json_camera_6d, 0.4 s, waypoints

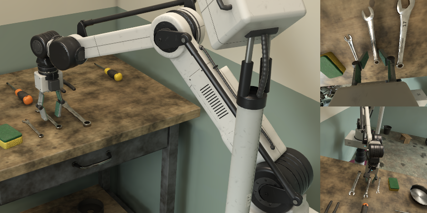R -362 28 1771, -3 89 45, 81 -24 54, 35. Camera 873, 4 -89 -45
{"arm": {"position": [-0.362, 0.028, 1.771], "rotation": [-0.586, -0.383, 0.714, 0.809, -0.240, 0.536], "gripper": 0.035}}

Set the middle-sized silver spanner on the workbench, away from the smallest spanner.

{"arm": {"position": [-0.376, 0.029, 1.800], "rotation": [-0.593, -0.384, 0.707, 0.804, -0.243, 0.542], "gripper": 0.035}}
